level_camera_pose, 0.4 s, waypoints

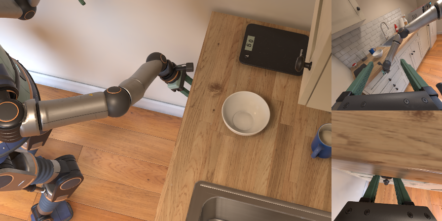R 117 1707 942, 63 77 -9, -18 4 -98, 35. L -221 1355 1108, 61 21 -77, -78 37 -51, 80. Camera 1740, 0 89 46, 100 0 0
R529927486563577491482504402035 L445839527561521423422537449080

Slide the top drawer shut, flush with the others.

R529927486563577492482504402046
